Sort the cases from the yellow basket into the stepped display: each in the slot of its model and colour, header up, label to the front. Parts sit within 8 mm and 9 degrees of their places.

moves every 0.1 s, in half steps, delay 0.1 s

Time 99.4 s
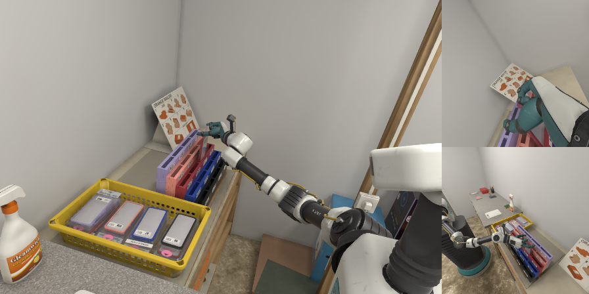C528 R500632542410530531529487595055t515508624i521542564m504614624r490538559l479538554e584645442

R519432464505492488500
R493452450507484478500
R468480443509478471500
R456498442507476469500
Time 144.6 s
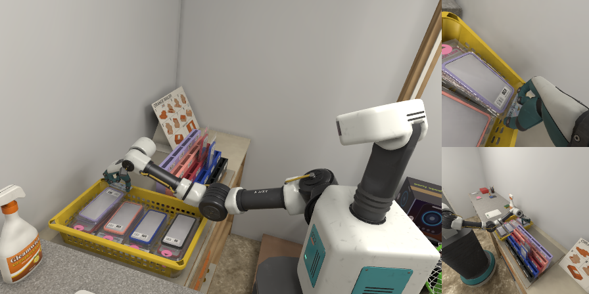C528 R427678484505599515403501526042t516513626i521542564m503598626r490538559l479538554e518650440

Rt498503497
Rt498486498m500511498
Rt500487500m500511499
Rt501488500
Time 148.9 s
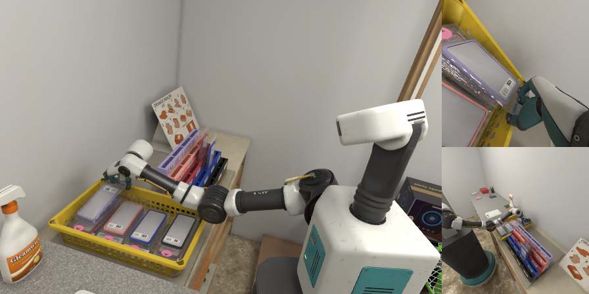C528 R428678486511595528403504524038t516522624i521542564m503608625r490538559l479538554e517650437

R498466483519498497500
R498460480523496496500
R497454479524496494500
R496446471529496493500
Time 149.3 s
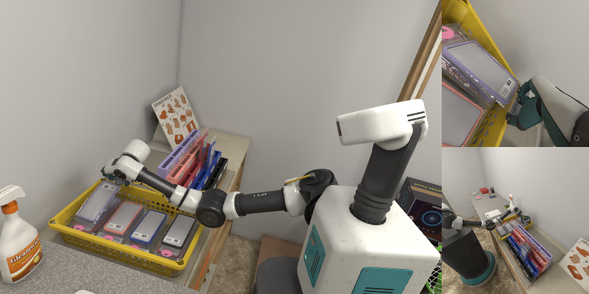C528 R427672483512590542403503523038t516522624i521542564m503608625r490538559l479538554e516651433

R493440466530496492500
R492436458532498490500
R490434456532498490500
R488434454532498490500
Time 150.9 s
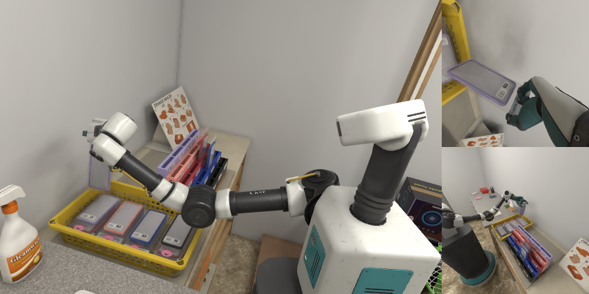C528 R423621473506553584400507503038t516522624i521542564m503608625r490538559l479538554e505636416

R531442574500462503500
R533448575500462503500
R533450573498462504500
R533452573498462504500
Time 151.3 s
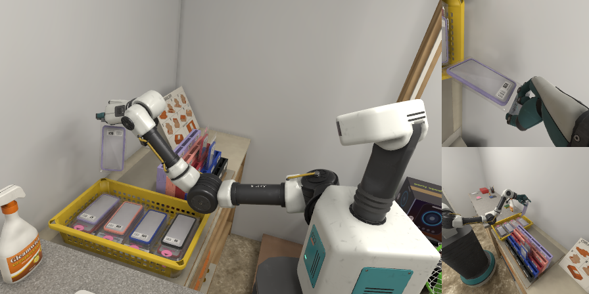C528 R428610489483553583403505476038t516522624i521542564m503608625r490538559l479538554e508637432

R536452573498460504500
R537456571498460504500
R539456570498462504500
R535460563498466504500
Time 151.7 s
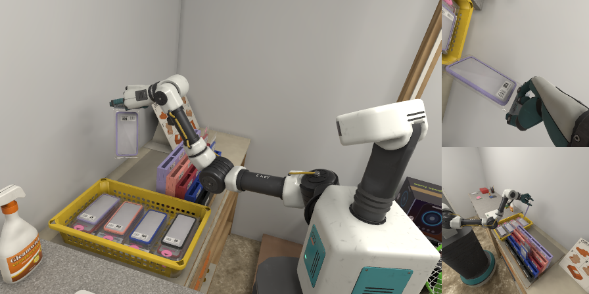C528 R434601504460553575413503451038t516522624i521542564m503608625r490538559l479538554e516632452

R531466553498470504500
R524474535498478504500
R515484519500486503500
R507490507
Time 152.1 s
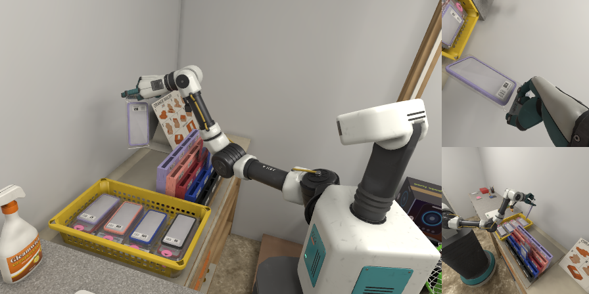C528 R439596514445552565423500436038t516522624i521542564m503608625r490538559l479538554e525625466

hold
hold
hold
hold
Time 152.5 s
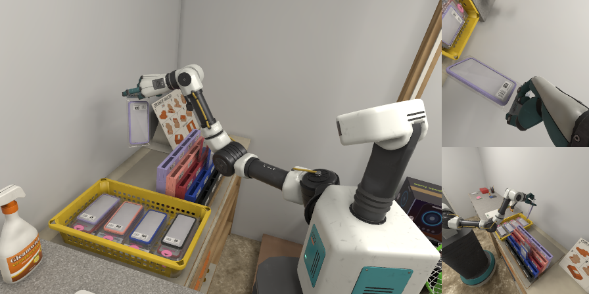C528 R439595514444552565424500434038t516522624i521542564m503608625r490538559l479538554e526624467

B493497495
B482492486
B471488478
B465486474
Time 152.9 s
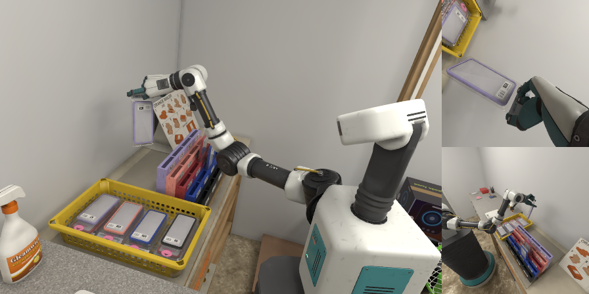C528 R446596519446552566423501436038t516522624i521542564m503608625r490538559l479538554e531624470

B466486475
B474489481
B487495490
hold
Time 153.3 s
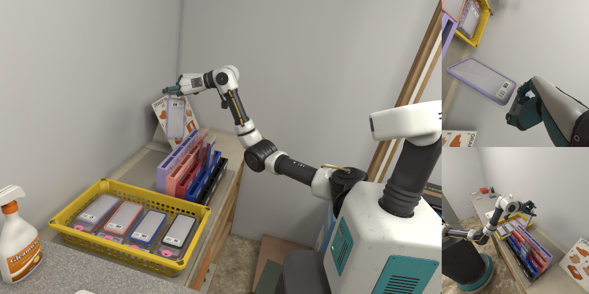C528 R473595535450552569419499441038t516522624i521542564m503608625r490538559l479538554e552624479

R479502489500500497500
R492500497
hold
hold
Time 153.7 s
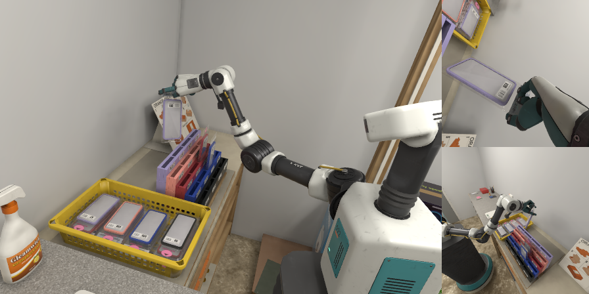C528 R469596533450552569419501441038t516522624i521542564m503608625r490538559l479538554e552624478

hold
hold
hold
hold
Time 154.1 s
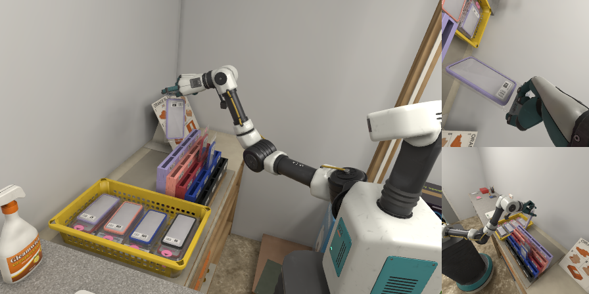C528 R471595534450552569419500441038t516522624i521542564m503608625r490538559l479538554e553624479

hold
R504496499501496501500
R504496502503492503500
R504496504503484506500
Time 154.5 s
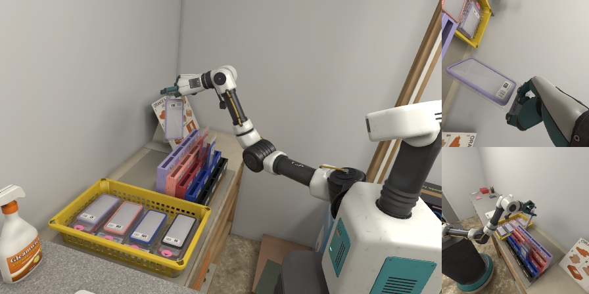C528 R470595534449552569420500440038t516522624i521542564m503608625r490538559l479538554e553624479

R501496507505476509500
R501496507507468510500
R501498510509466510500
R502498509509464513500
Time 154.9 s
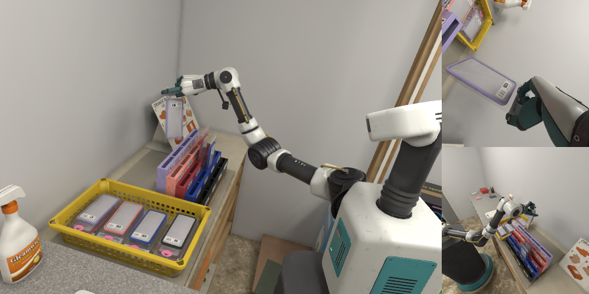C528 R470595535435546560432499427038t516522624i521542564m503608625r490538559l479538554e558623483

R504500507511462515500
R507502505509464516500
R508506503509464516500
R510508499509464516500
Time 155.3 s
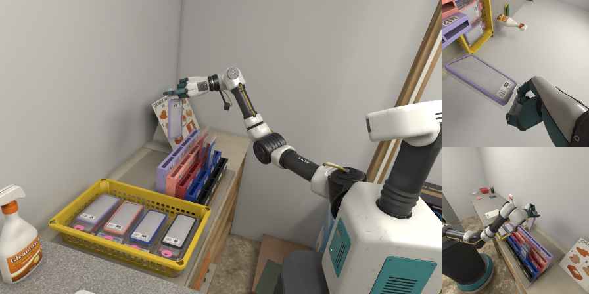C528 R469596537417535544452498412038t516522624i521542564m503608625r490538559l479538554e562619486

R513508496510466518500
R513508494510470518500
R512506492508476515500
R509504492507482510500
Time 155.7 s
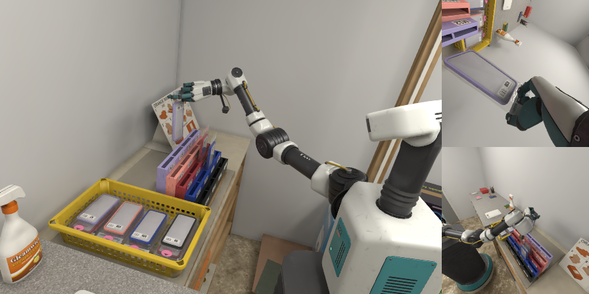C528 R470598537406522526473500404038t516522624i521542564m503608625r490538559l479538554e564614488

R506502492504488507500
hold
R505498493500498500500
hold
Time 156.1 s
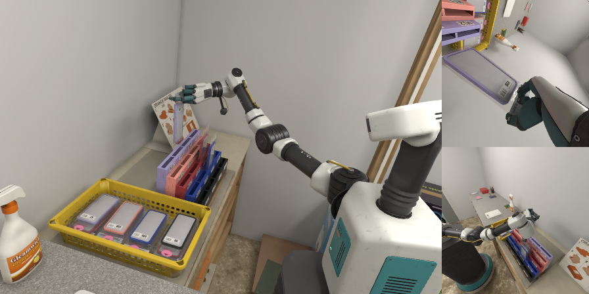C528 R471599536403517519481501402038t516522624i521542564m503608625r490538559l479538554e563610487

hold
hold
hold
hold
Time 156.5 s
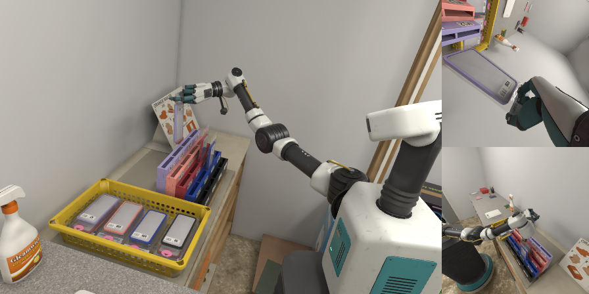C528 R471599536403517519481501402038t516522624i521542564m503608625r490538559l479538554e562609487

R509498492
hold
hold
hold
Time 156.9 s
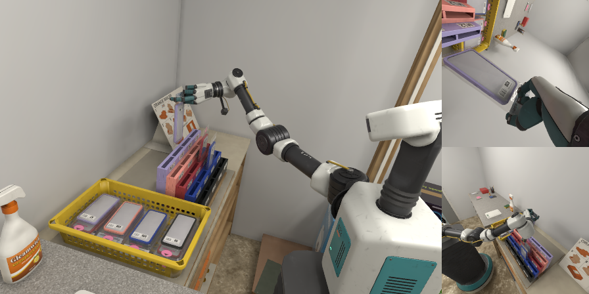C528 R471599536403518519481501402038t516522624i521542564m503608625r490538559l479538554e563611487

hold
hold
R506500495501502504500
R510504493502502509500
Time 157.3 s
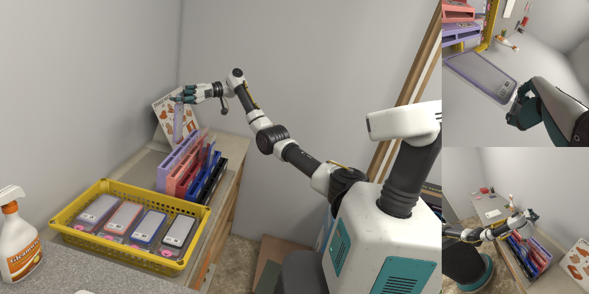C528 R471599536403517519481501402038t516522624i521542564m503608625r490538559l479538554e563611487

R512508492502500509500
R512508492502500509500
R510508491502500509500
R509508492
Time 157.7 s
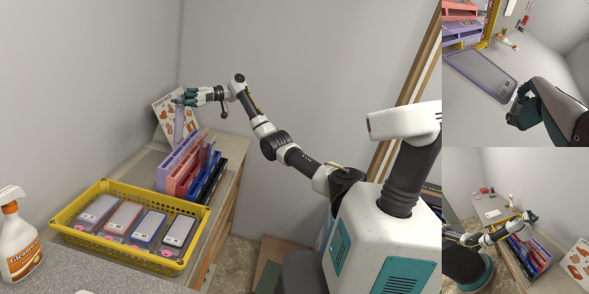C528 R473601535403511520480502402038t516522624i521542564m503608625r490538559l479538554e568617490

R506506495
R503506495
R503510495
R503510495
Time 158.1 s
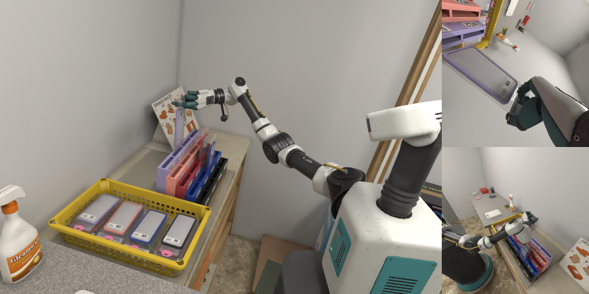C528 R473603535403510520480502402038t516522624i521542564m503608625r490538559l479538554e571620491

R504508496
R504508496
R504508496
R504508496
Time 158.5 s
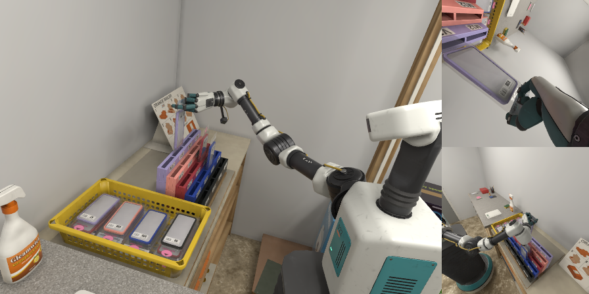C528 R473606535403510520480502402038t516522624i521542564m503608625r490538559l479538554e573621491

R503508495
R503508495
R504508496
R504506499
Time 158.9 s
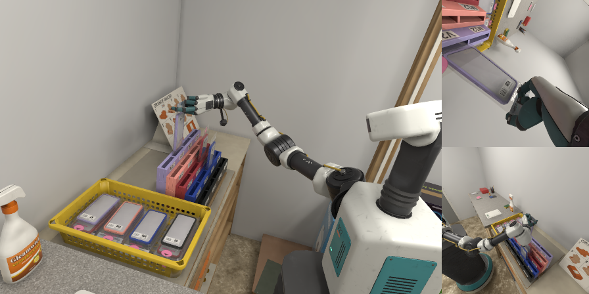C528 R473608535403510520480502402038t516522624i521542564m503608625r490538559l479538554e574622491

R504504502
R504502499503500500500
R503504492504500499500
R502506487507500499500
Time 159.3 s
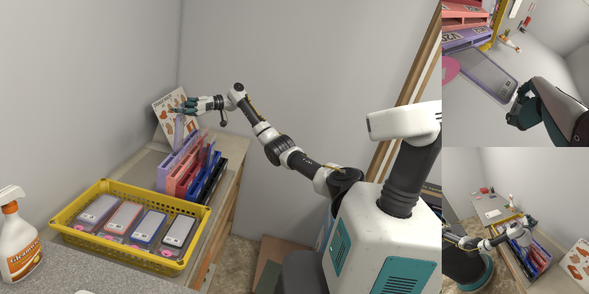C528 R473610535403510520480503402038t516522624i521542564m502608625r490538559l479538554e574622491

R504496499500500500500
R504494502
hold
hold
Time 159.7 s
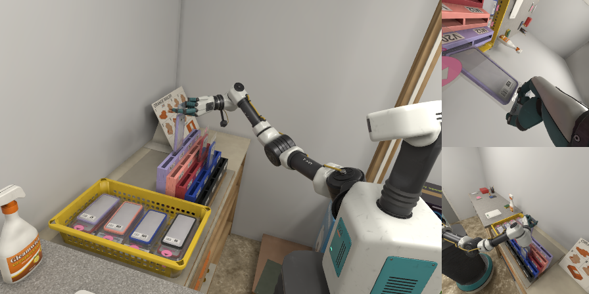C528 R474610536403510520480503402038t515522624i521542564m503608625r490538559l479538554e574622491

hold
hold
R506496497503500500500
R504494499504502499500
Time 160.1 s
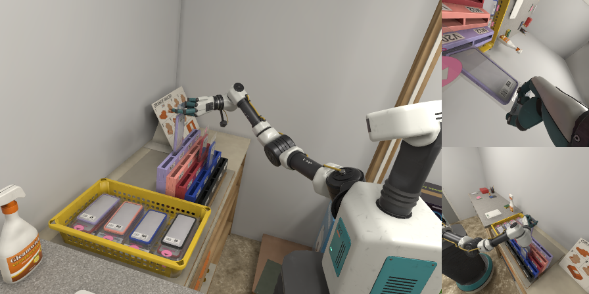C528 R473610536403510520480503402038t515522624i521542564m503608625r490538559l479538554e574622491

R506492500
hold
R504496499
R503500495504500499500
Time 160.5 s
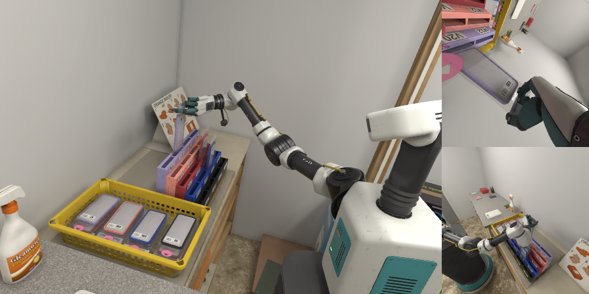C528 R474610536403510521479505402038t516522624i521542564m503608625r490538559l479538554e574622491

R502504490507500499500
R502504487507500499500
R504504486507500499500
R502502485507500499500
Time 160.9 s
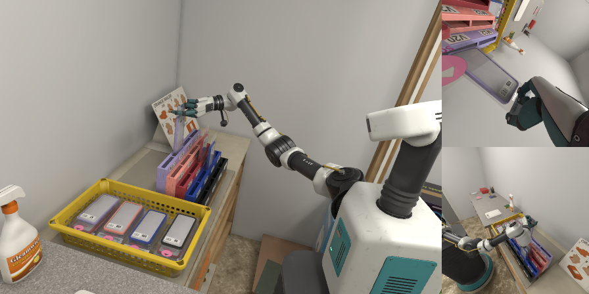C528 R473611535403510521479509402038t516522624i521542564m503608625r490538559l479538554e575623491

R501502486506500497500
R501502486506500497500
R502504487
R503506489503500500500
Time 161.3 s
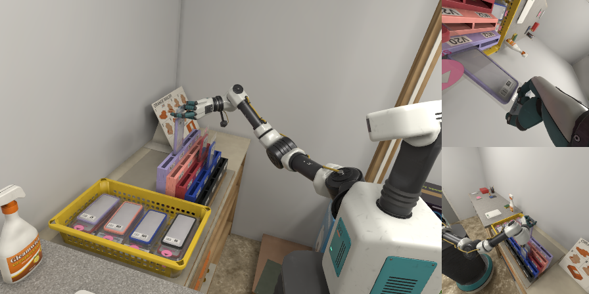C528 R473612533403510522480513403038t516522624i521542564m502608625r490538559l479538554e576625492

R505506490503500500500
R506506492
R506506492
R507508493
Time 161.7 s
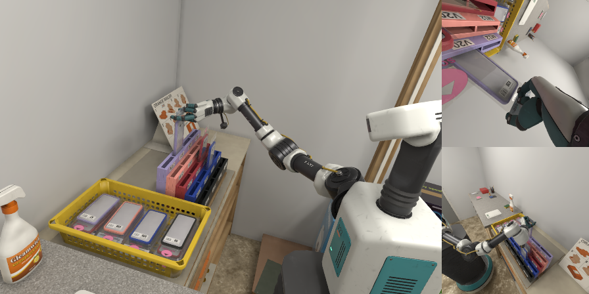C528 R474614532403510522480514403038t516522624i521542564m503608625r490538559l479538554e579626492

R507508493
R507508496
R506508497
R504508496
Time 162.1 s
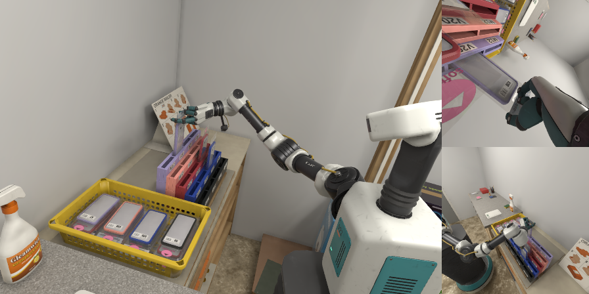C528 R474617532403510522480514403038t516522624i521542564m503608625r490538559l479538554e582627493

R504508496
R504508496
R504508496
R504508496
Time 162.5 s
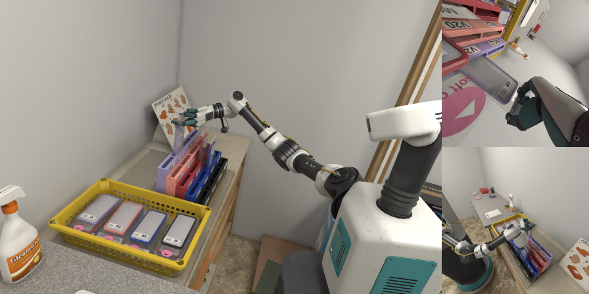C528 R475619532403510522480514403038t516522624i521542564m503608625r490538559l479538554e583627493

R504508496
R504510496
R504508496
R503506497
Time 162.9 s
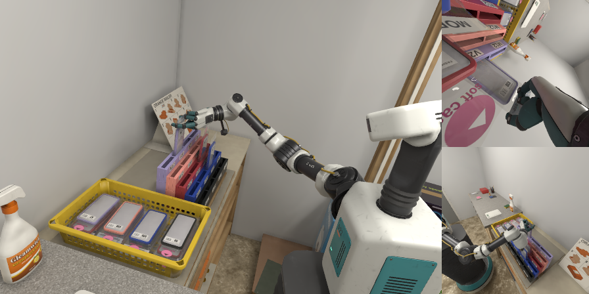C528 R475622532403510522480514403038t516522624i521542564m503608625r490538559l479538554e584628493

R503506497
R502506496
R503504495
R502506496
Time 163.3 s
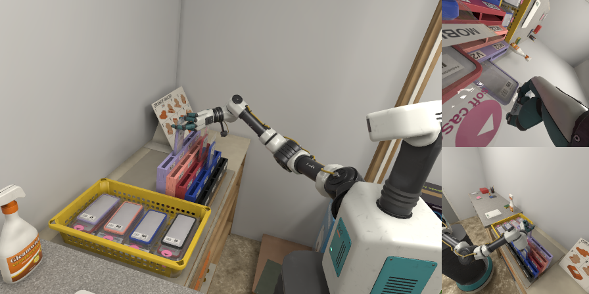C528 R475623532403510522479514403038t515522624i521542564m502608625r490538559l479538554e584628493

R503496497
hold
hold
hold
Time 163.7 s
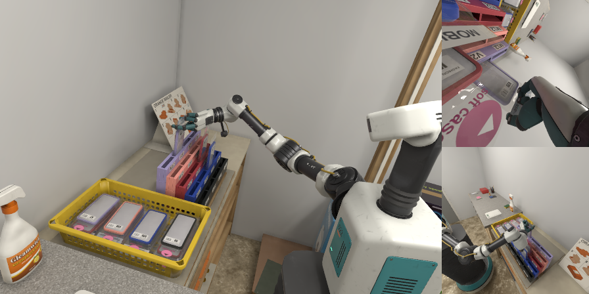C528 R475624532403510522480514403038t515522624i521542564m502608625r490538559l479538554e584628493

R502496496
hold
Rt501490500m500508498
Rt501483500m500509498
Rt502483500m500509498
Rt500489499m500507498
Rt499500500m501503500
